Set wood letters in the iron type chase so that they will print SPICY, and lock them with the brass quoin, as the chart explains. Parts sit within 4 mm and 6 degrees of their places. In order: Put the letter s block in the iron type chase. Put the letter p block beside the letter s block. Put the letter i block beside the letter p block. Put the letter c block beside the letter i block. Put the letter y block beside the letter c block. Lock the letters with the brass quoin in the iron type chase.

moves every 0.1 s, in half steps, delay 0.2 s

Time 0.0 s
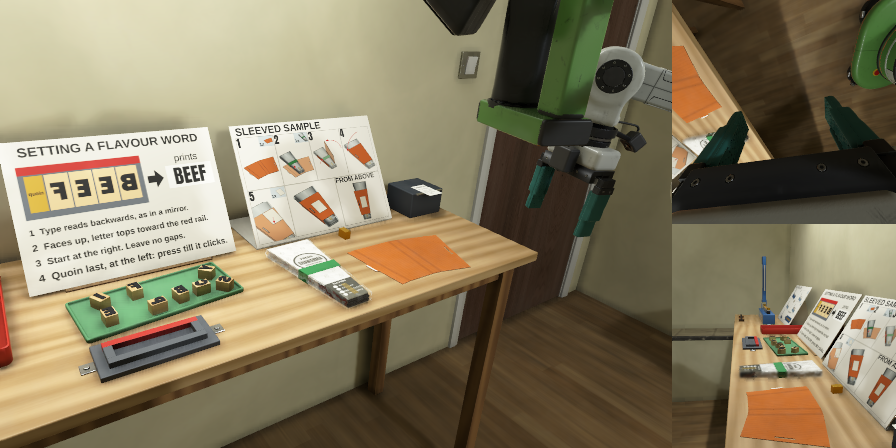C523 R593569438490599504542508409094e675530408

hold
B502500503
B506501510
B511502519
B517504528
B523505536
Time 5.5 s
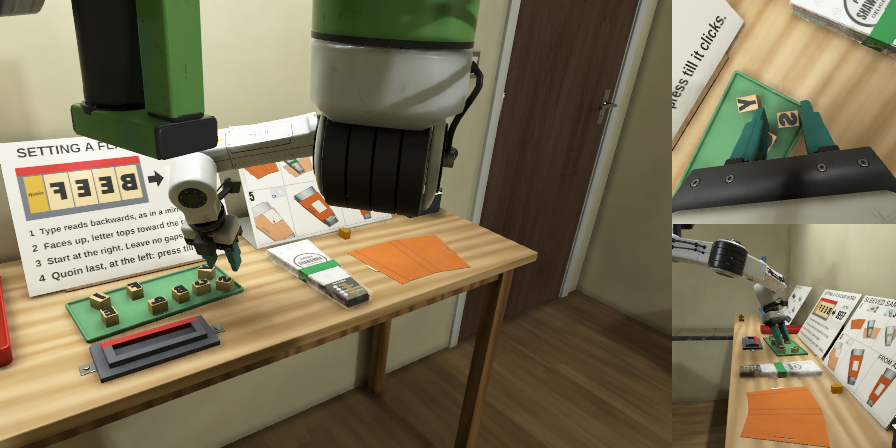C523 R450615471510588547598500478040e522539456

R502534498500502500500
R500520498
hold
hold
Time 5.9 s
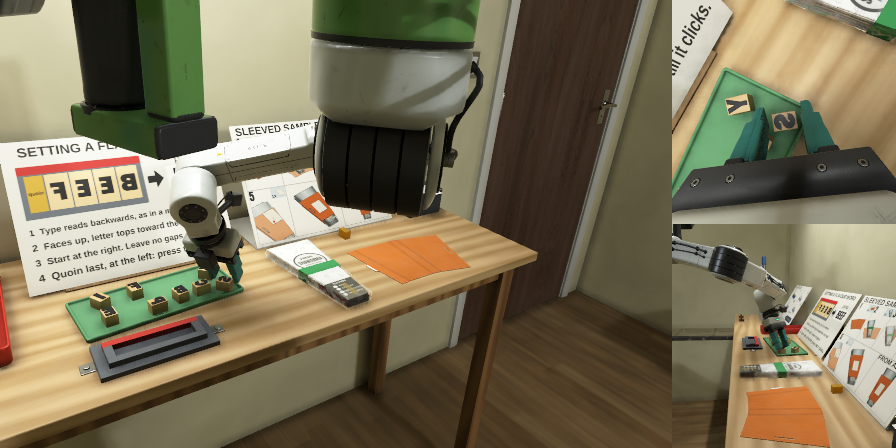C523 R451623471512588547597500475040e521543456

R500500500500500500480
hold
hold
hold
hold
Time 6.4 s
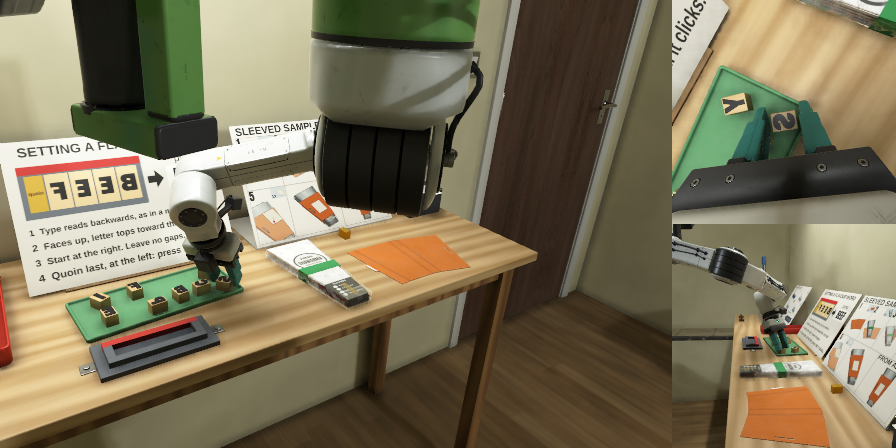C523 R451623471512588547597500475030e521543456

hold
R500496500
R500478500
R500458498500498500500
R497446492500484500500
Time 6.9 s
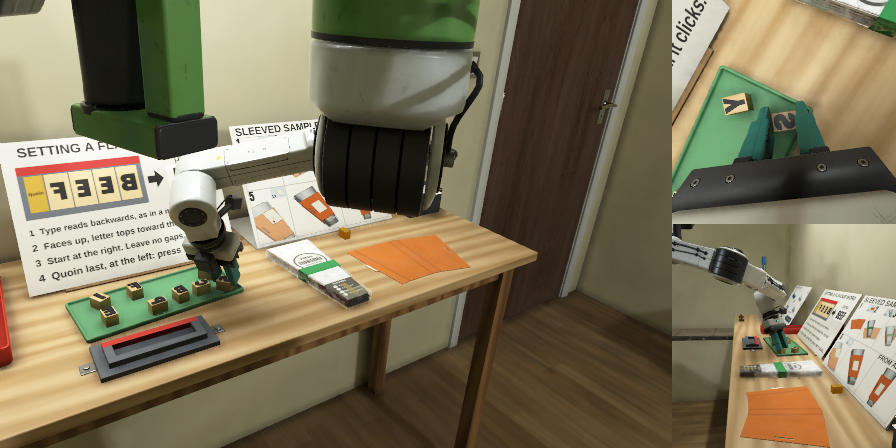C523 R450622471512588547597500475029e521542456

R492444483500468500500
R489460472500452500500
R484480464500438500500
R484490462500432500500
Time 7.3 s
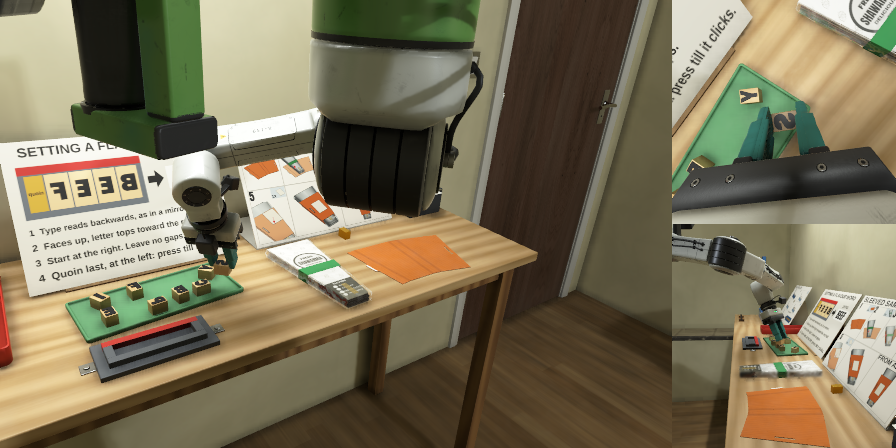C523 R449611467501588548600500497029e525534456

R485492460500432500500
R485494460500432500500
R485496458500432500500
R485496456498432500500
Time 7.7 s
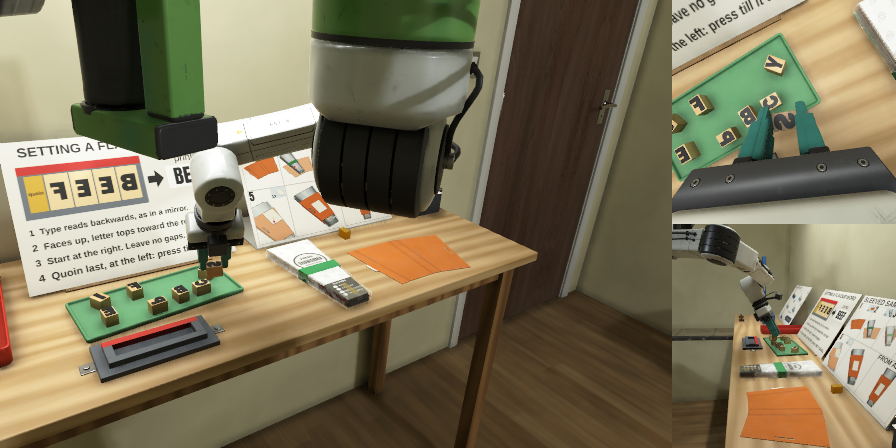C523 R446610459478587543589499545029e532528455

R487496456498432500500e525462493
R487498454498432502500e517458494
R489500454500432502500e509452495
R489500454500432500500
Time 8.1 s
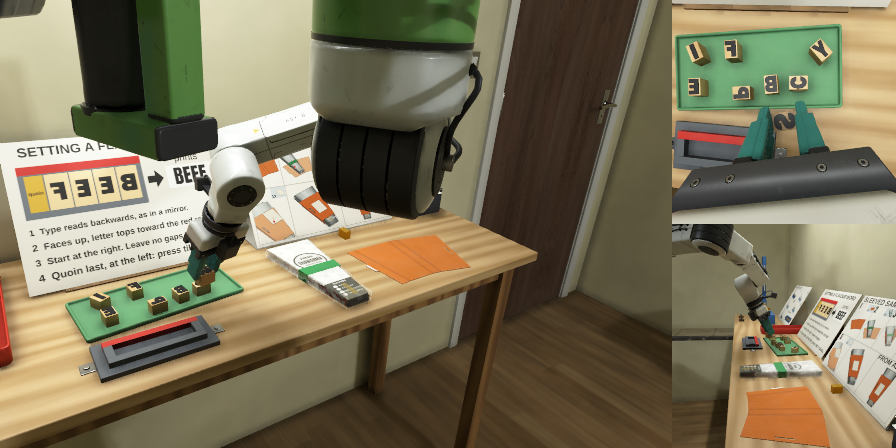C523 R443609449460588527556500583029e537520454

R489502454498432500500
R489502454498432500500
R491504455498434500500e451440502
R493504461500442500500e468472502
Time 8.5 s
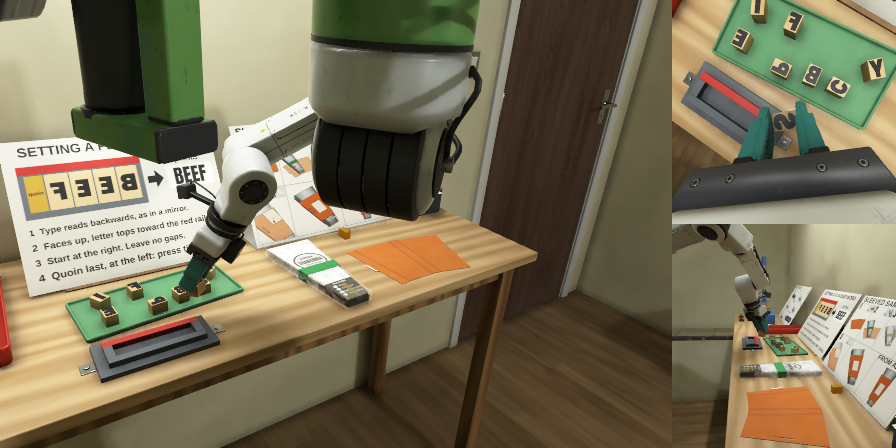C523 R441610439452588505509500600029e533510454

R494504467500448502500e514532504
R496508465500448502500e542582503
R494510463500442500500e532588504
R496520463500446500500e510576503
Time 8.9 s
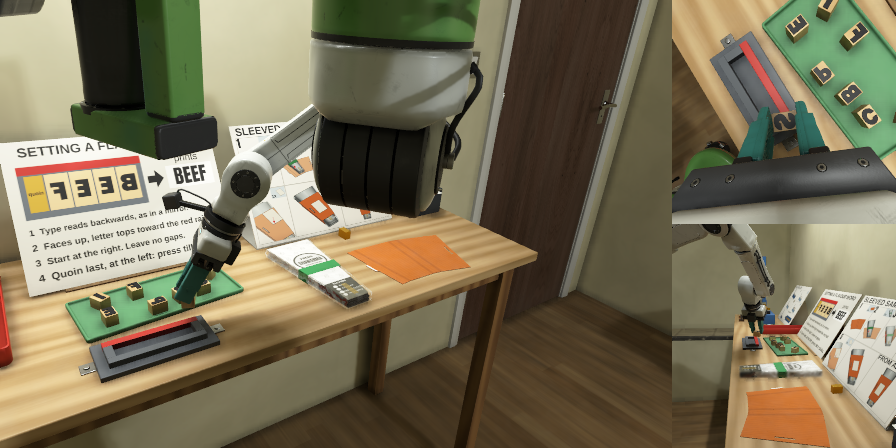C523 R439611432454588485469500595029e533513455

R499530476500462500500e496554503
R499534488500482500500e490536503
R500520496500494500500e494520501
Re500504500
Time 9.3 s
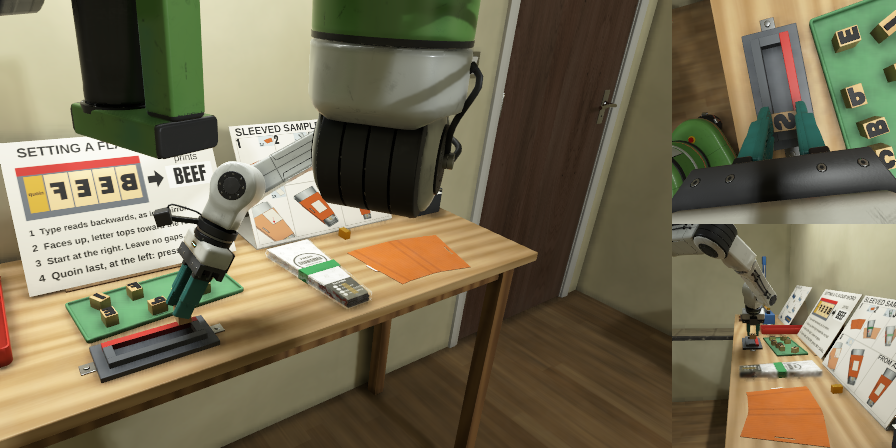C523 R439617426460588473444500583029e534526455

R500500500
hold
hold
R502504498
R502508498
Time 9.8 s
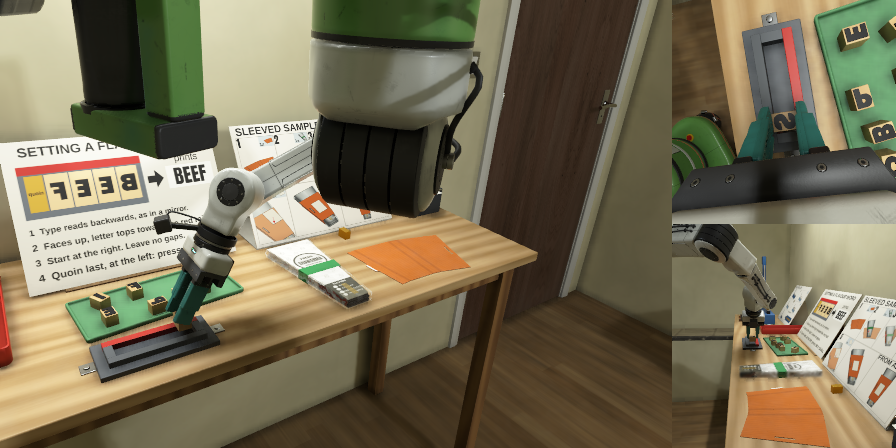C523 R439617426460588473443500582029e533526455

R502510498
R502510500
R502512500
R504510502
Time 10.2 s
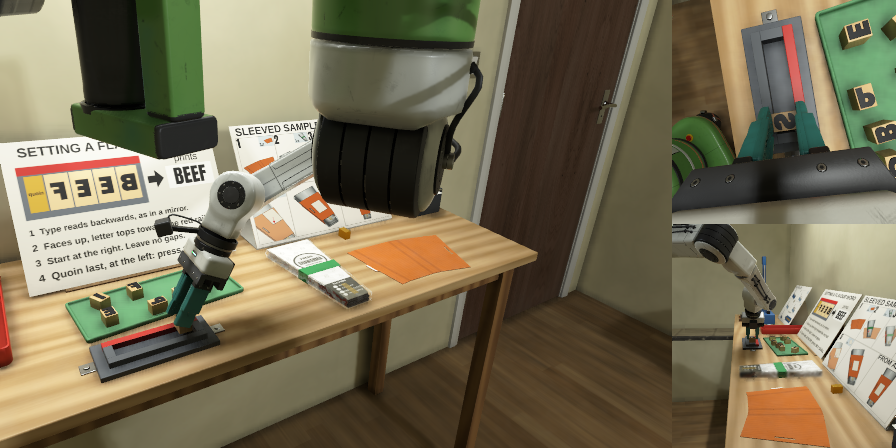C523 R439619426460588473443500582029e533528455

R504510502
R506508503
R504506502
R504502502
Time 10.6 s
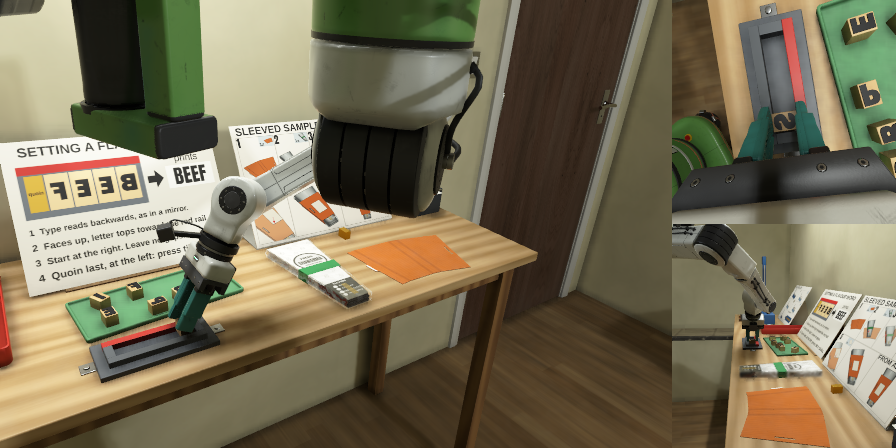C523 R440621426460588473443500582029e534529455

hold
R502500502
hold
hold
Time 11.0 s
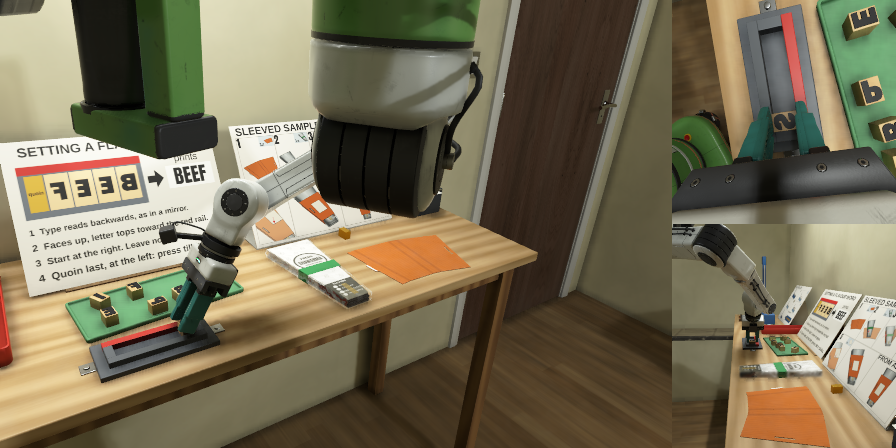C523 R440622427460588473443500582029e535530455

R500500500500500500513
hold
hold
hold
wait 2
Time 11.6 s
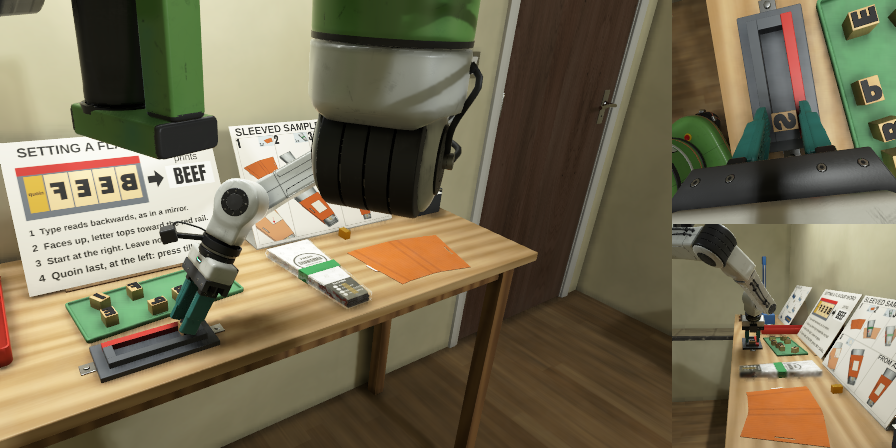C523 R440622427460588473443500582042e535530455

R500496500
R500480500
R500462502500502500500
R491458511500520500500
R477462519500540500500
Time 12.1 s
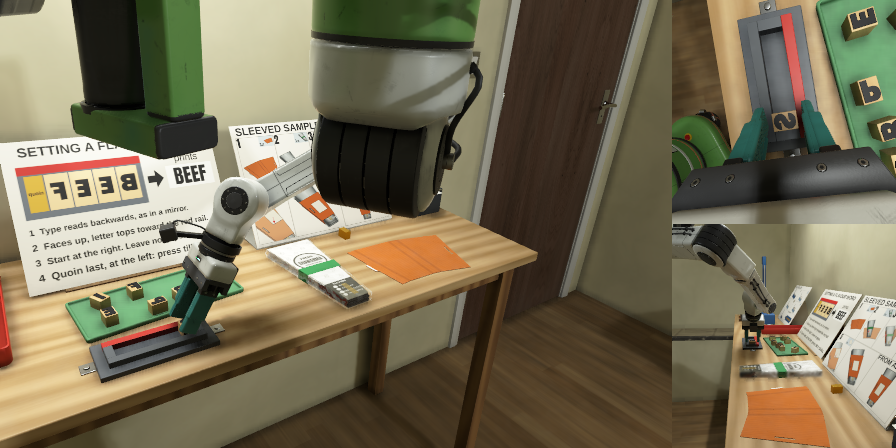C523 R440619427460588473443500582042e535527455

R473476525500550500500
R473488525500552500500
R475496525500554500500e465476504
R475498527500556500500e496532503
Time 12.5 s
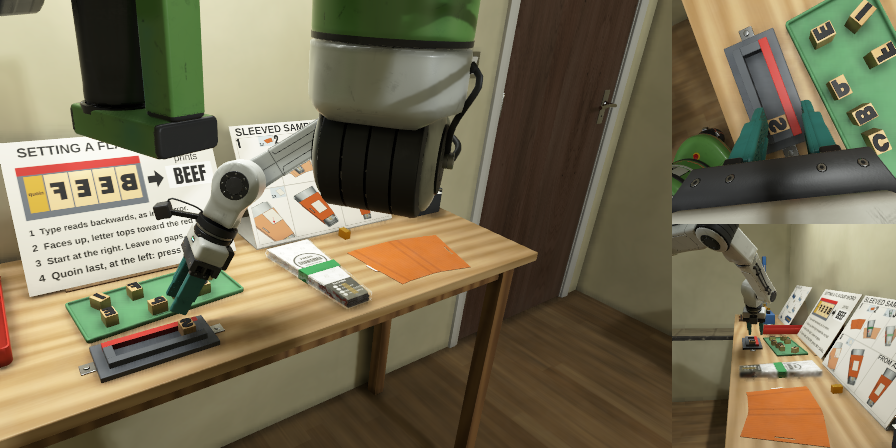C523 R436613431454588485469500595042e528514456

R474498531500558500500e503554504
R472498535500562500500e489552505
R471502537500566500500
R472504535500568500500
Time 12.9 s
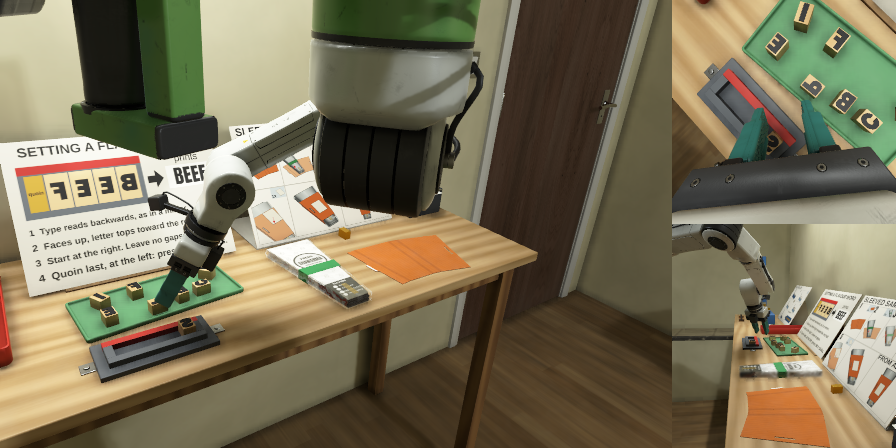C523 R430612437452588504509500600042e527522457

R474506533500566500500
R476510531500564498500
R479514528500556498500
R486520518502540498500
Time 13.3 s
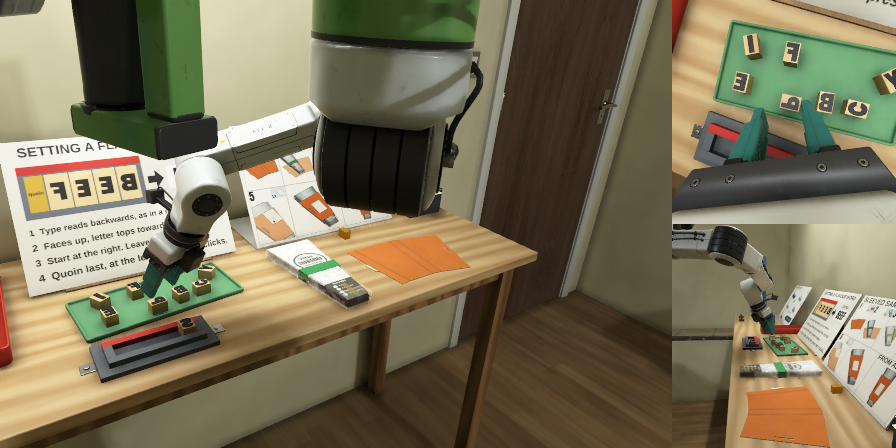C523 R425614445459588526554501584042e519533457

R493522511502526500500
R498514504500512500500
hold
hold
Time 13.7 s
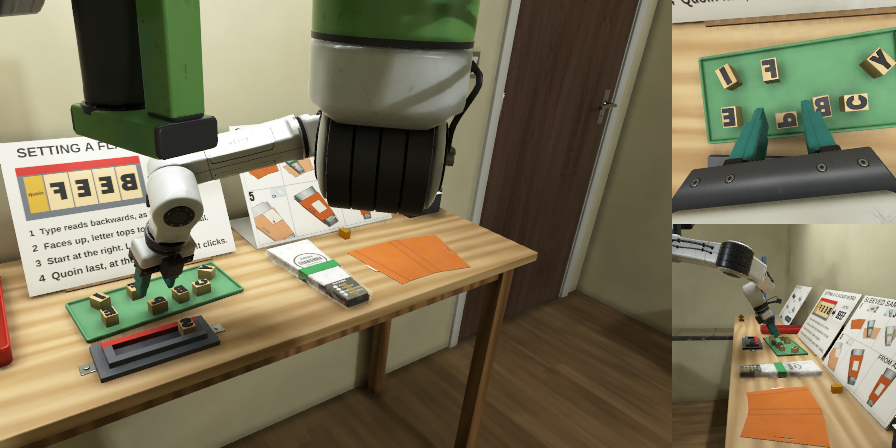C523 R422618448468588536575500567042e513539457

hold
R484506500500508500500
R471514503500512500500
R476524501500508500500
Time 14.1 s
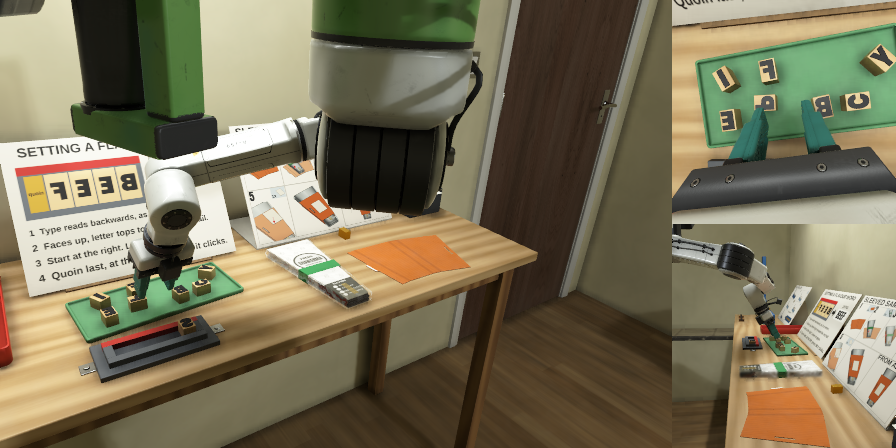C523 R421618448468588536575500566042e512540457

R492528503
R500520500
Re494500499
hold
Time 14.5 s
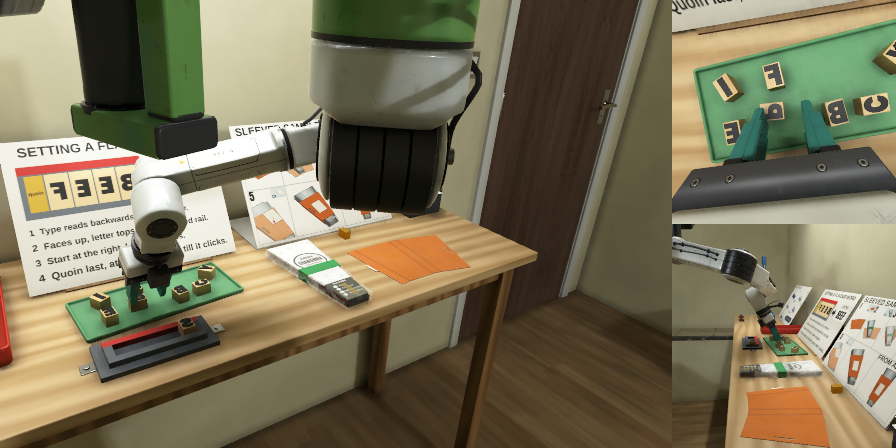C523 R417622449470588538579500562042e508543456

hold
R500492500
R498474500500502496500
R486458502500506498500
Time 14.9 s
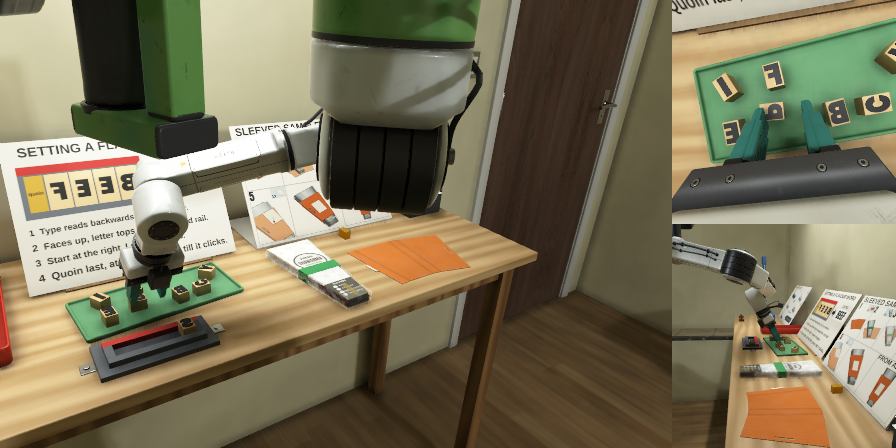C523 R417622449469587538579501562042e508543456

R475460503502510500500
R475486503502508500500
R482512502502506500500
R492518503
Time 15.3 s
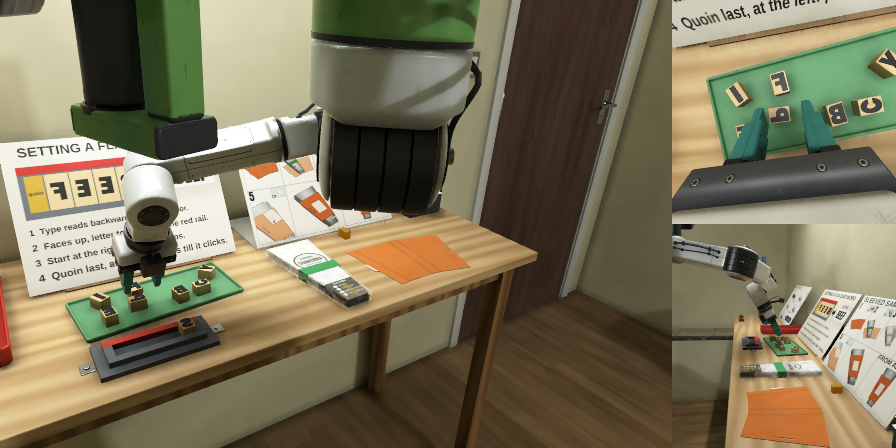C523 R414615449472587540581500558042e503540456

hold
hold
hold
R500512500
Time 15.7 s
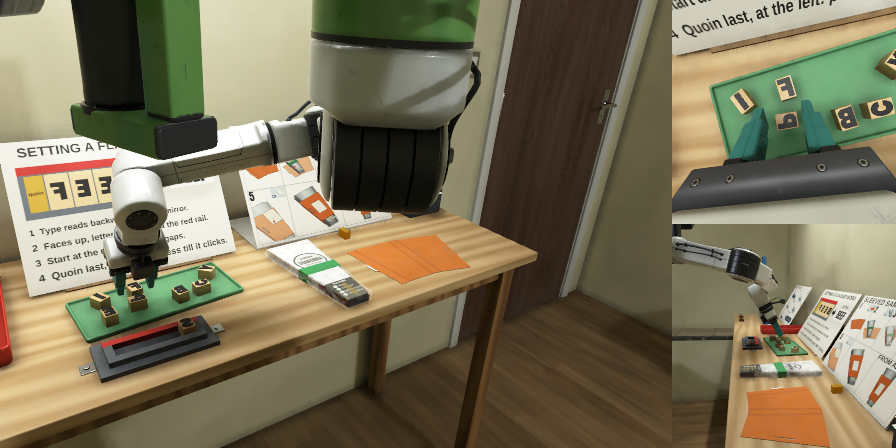C523 R412618450473587541583499556042e502541456

R500524500
R500528498
R502522498500498502500
R502514500
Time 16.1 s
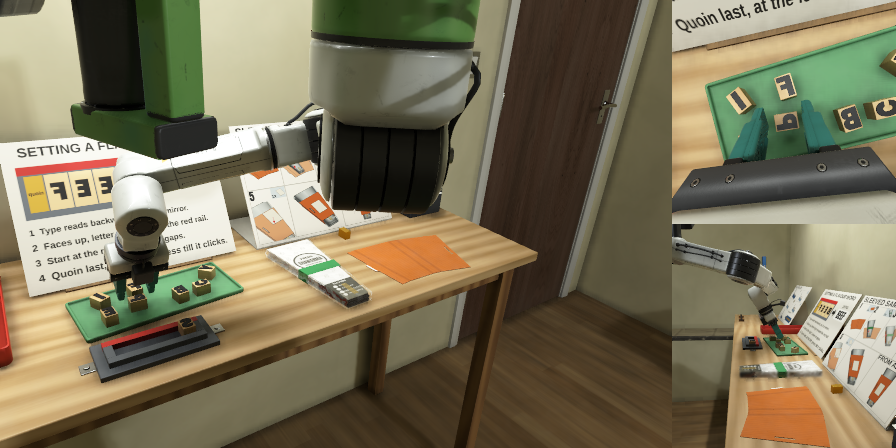C523 R412622450473587541583499556042e501544455

hold
hold
hold
R500498498498500500478
hold
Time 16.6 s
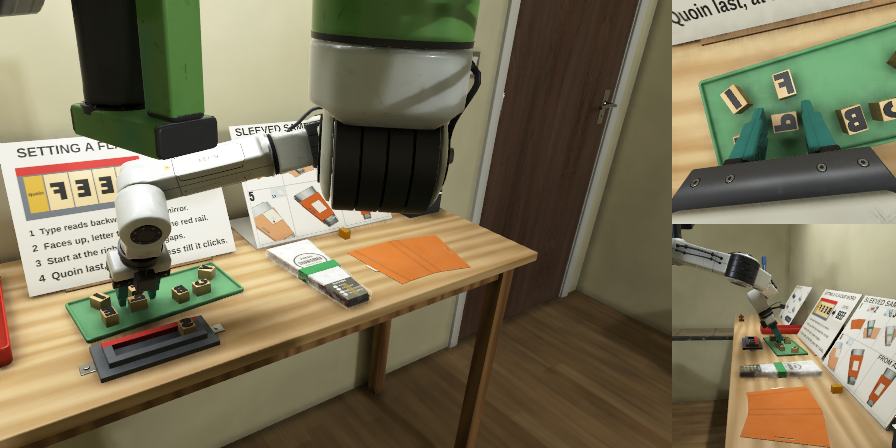C523 R412623450472587540582500557042e502545455

hold
hold
hold
hold
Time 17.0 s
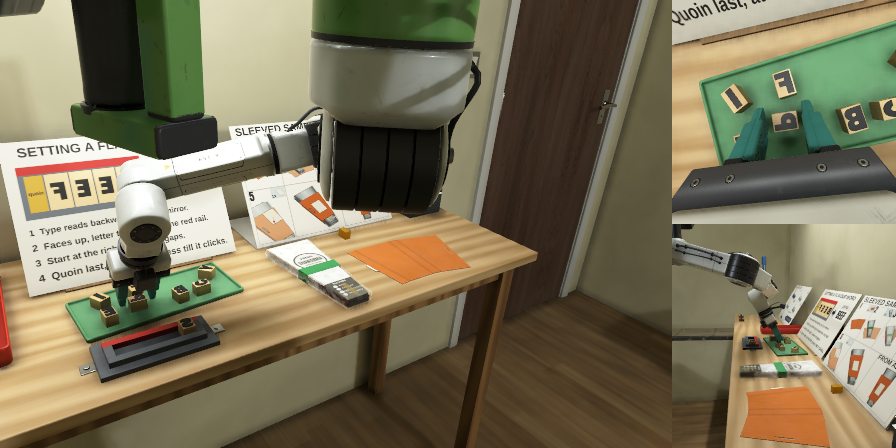C523 R412623449472587540582501557036e502545455

hold
hold
R500490500
R500470500e496476503
R502452496500494500500
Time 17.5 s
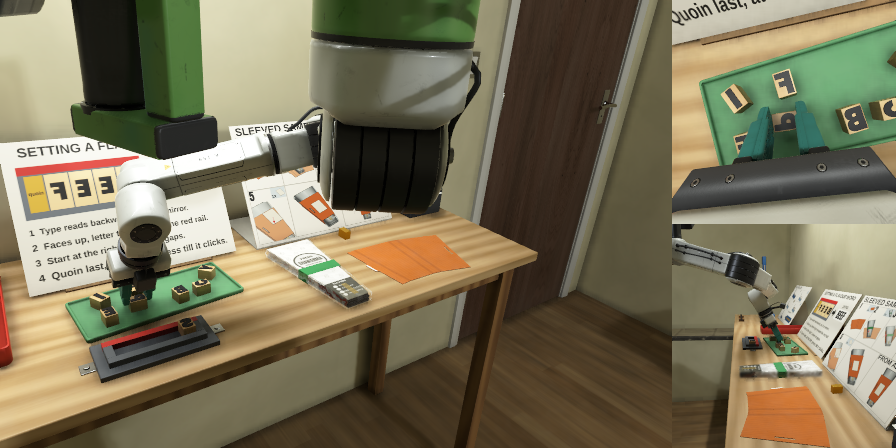C523 R412623449472587540582501557029e502545455

R507444489500482500500
R515450480500464500500
R522466470500448500500
R526484465500438500500
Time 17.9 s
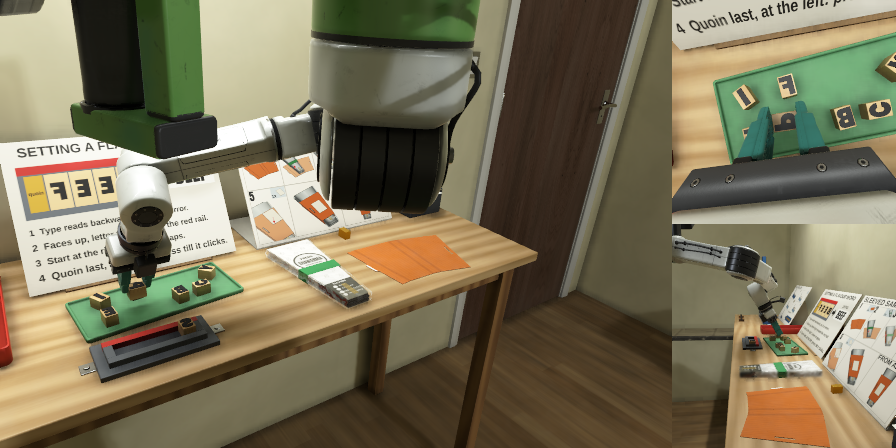C523 R413613448468587537576500564029e506536457

R529492461500434500500
R531494459500434500500
R531496459498434500500e546458500
R531500459498434500500
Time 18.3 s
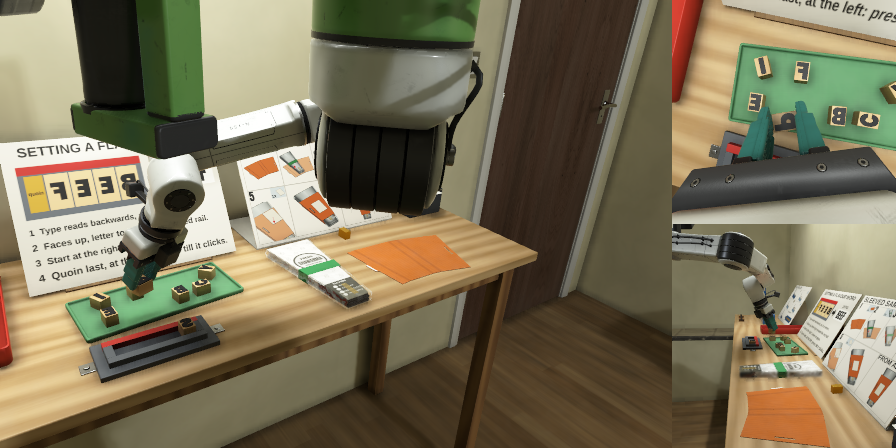C523 R419610440455587520541500591029e519529458

R531502459498434500500
R533502460500434502500
R533506460500434502500
R535510462498436500500
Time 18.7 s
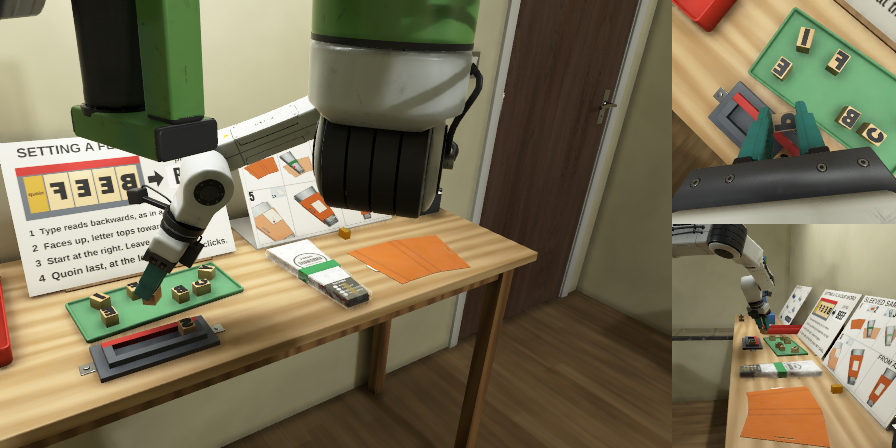C523 R426610431452587497493500600029e525522457

R533516464498438500500
R526524471500452500500
R514534484500472500500
R507530493500488500500
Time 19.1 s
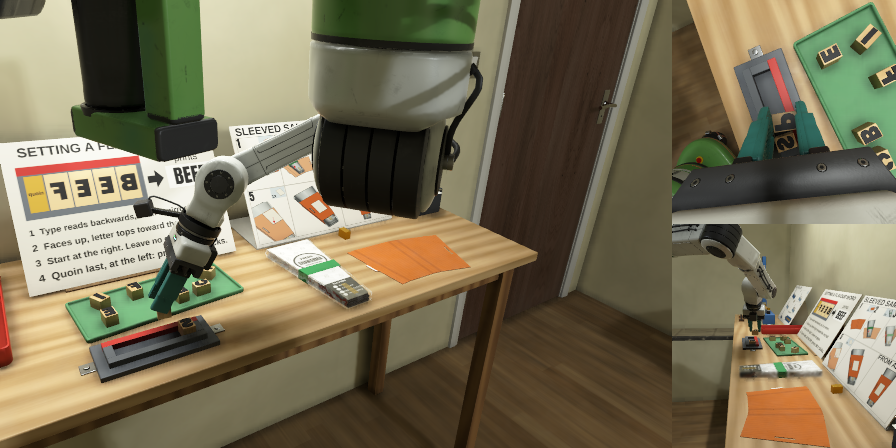C523 R433612424458587476450500587029e531527456

R502516498
hold
hold
hold
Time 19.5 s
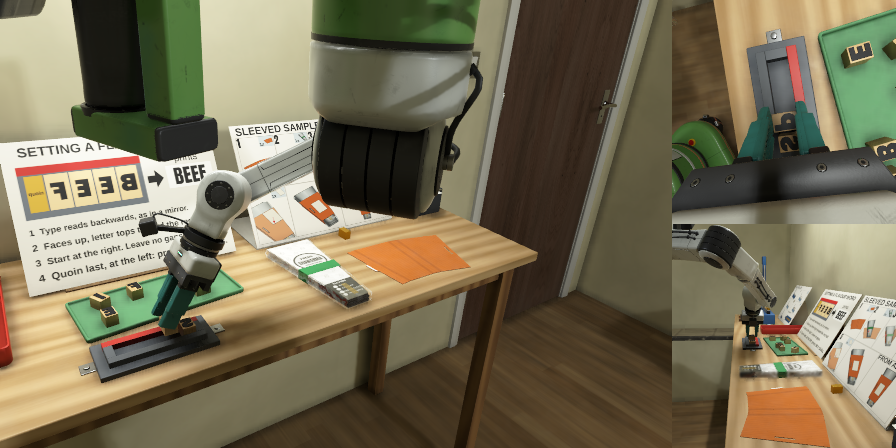C523 R434617422460587472443500582029e531531456

R502502500
R504506500
R504508502
R502510502
R502510502
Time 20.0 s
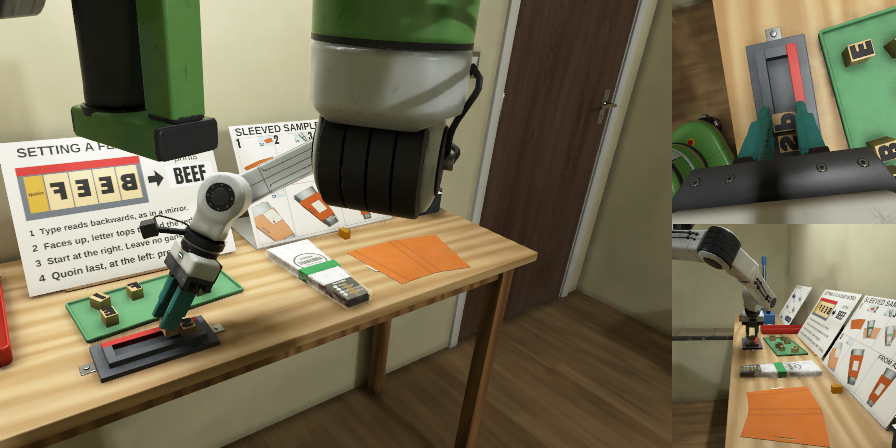C523 R435618422460587472443500582029e531532456

R504510500
R504510502
R504510502
R504508502
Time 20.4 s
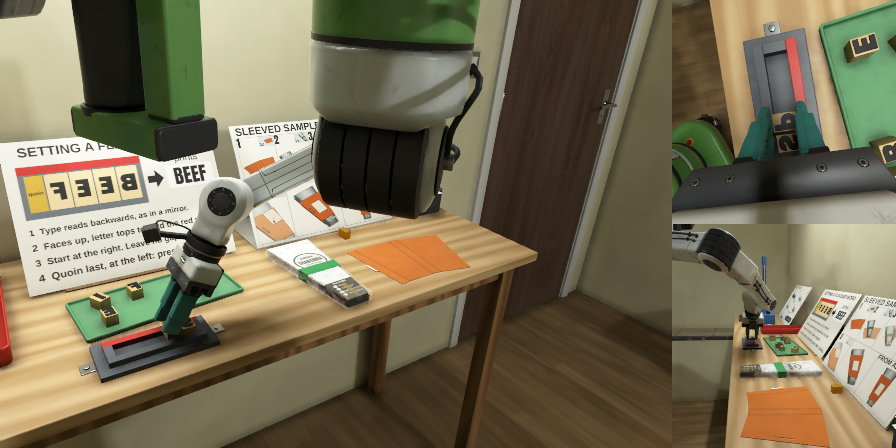C523 R435621423460587472443500582029e531533455

R504504502
R504502502
hold
hold
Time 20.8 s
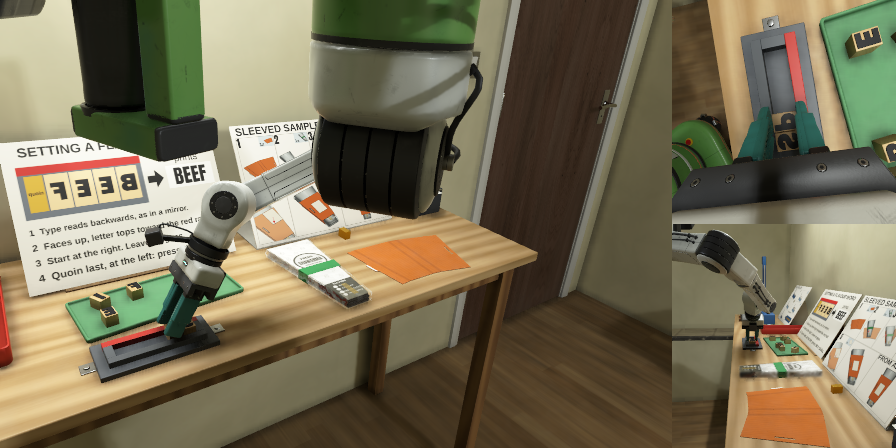C523 R436622423460587472443500582029e532534455

hold
R500500500
hold
hold
hold
R500500500500500500513
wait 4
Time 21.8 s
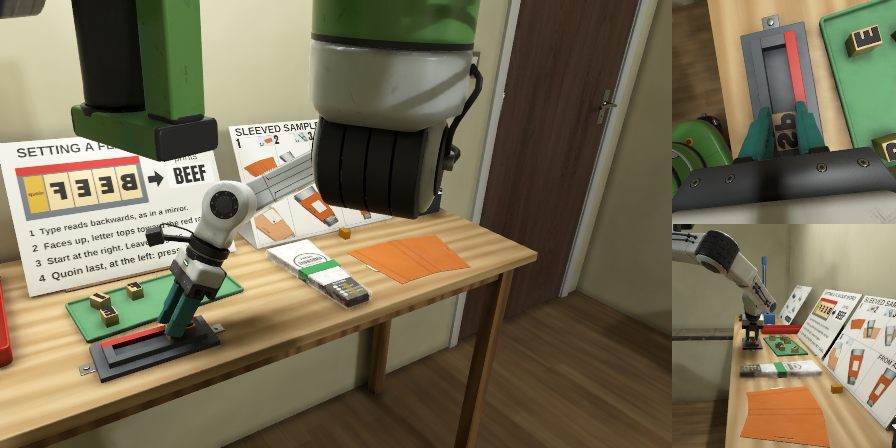C523 R436622423460587472443500582029e532534455

hold
R500496500
R500478500
R494460501500498500500
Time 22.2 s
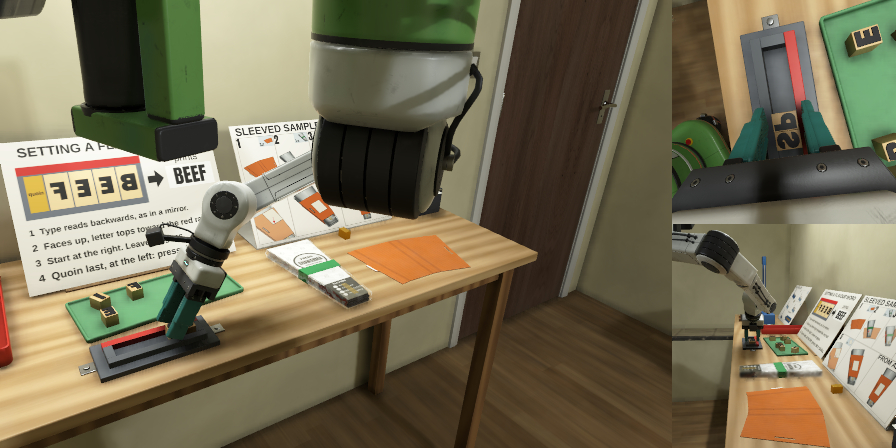C523 R436622423460587472443500582042e532534455

R470454514500488500500
R442458529500480500500
R418470542500472502500
R406484547498468502500
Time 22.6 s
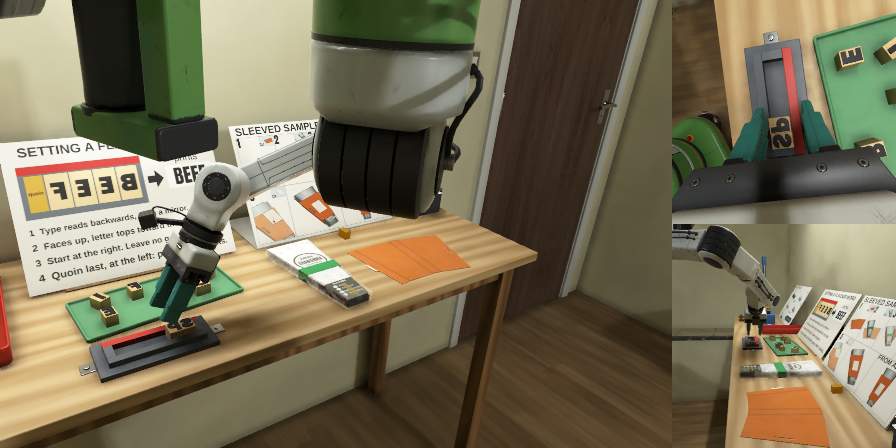C523 R430613427462587469437500578042e528531456

R401498550498466502500
R401504552500466502500
R405512551500468500500
R414520546500472500500
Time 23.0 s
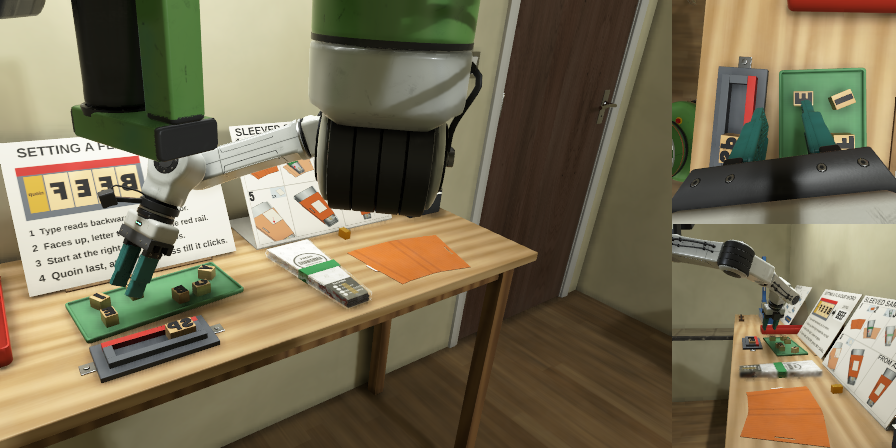C523 R409611437470586459420500560042e507539457

R438528531502480502500
R466530518502488502500
R487520510
hold
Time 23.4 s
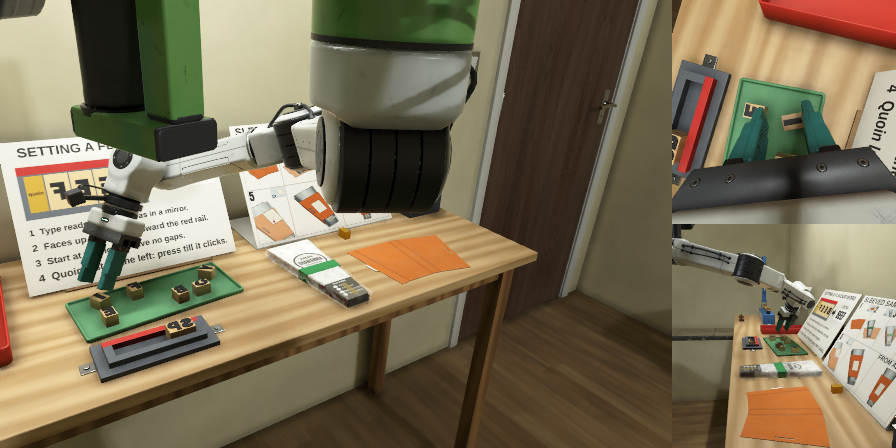C523 R396616444477586454411500546042e488546452

R500500502
hold
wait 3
R502500500
hold
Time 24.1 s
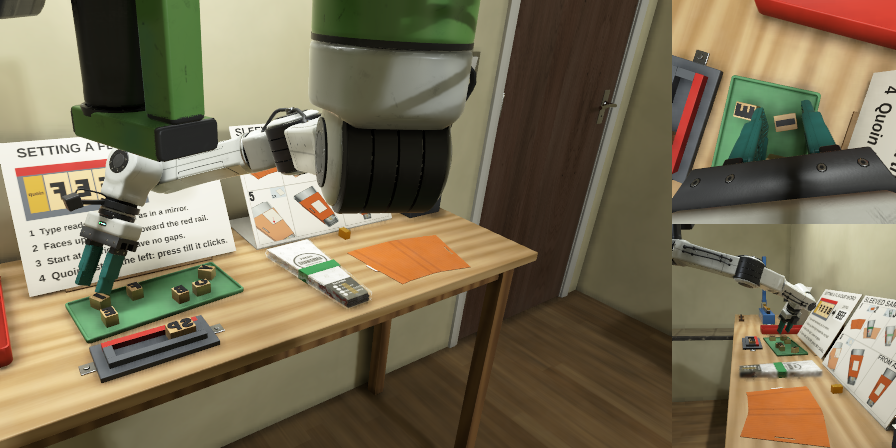C523 R395617445476586455411500546042e487546452

hold
hold
R502510500
R502522500
R502528500
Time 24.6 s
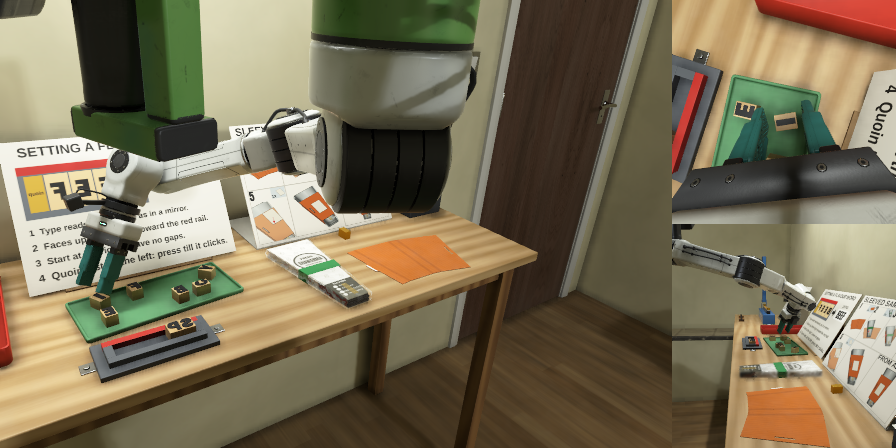C523 R395618445476586455411500546042e487547452

R500524498
R500514498
hold
hold
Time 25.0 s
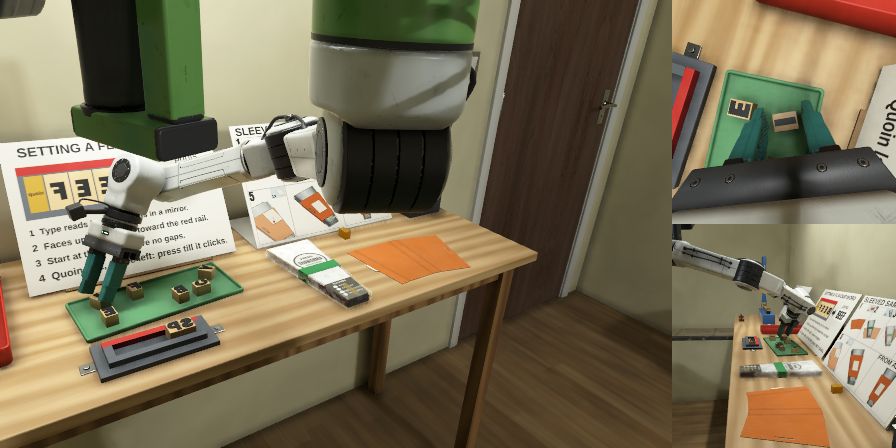C523 R395623445476586455411500546042e486550451

hold
R500498500500500498478
hold
hold
R502500500
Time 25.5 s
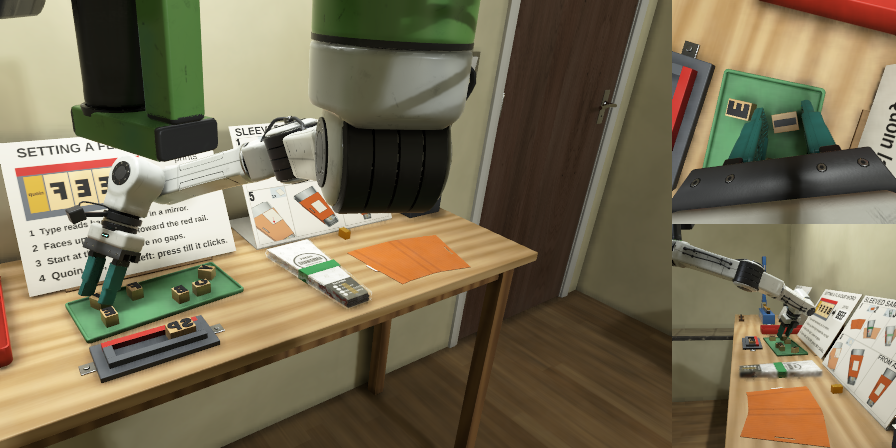C523 R395623445477586455411501546042e486549451

hold
hold
hold
hold
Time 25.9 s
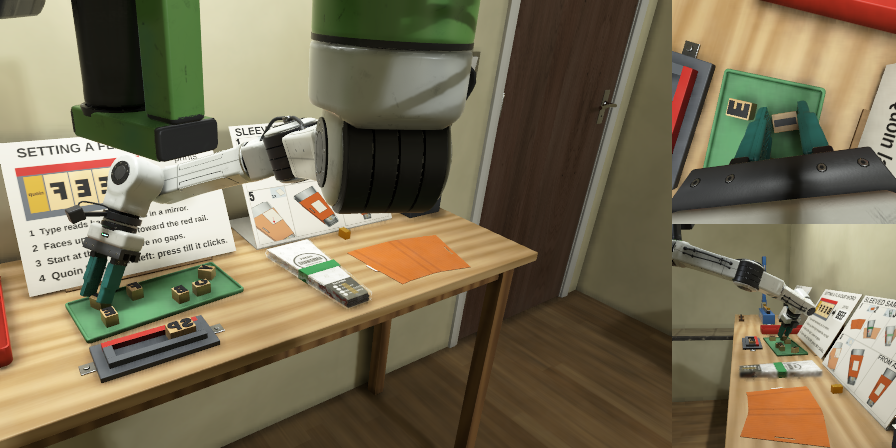C523 R396623445477586455411501546029e486549451

R500490498
R500474500
R504454498500502502500
R511440491500504500500
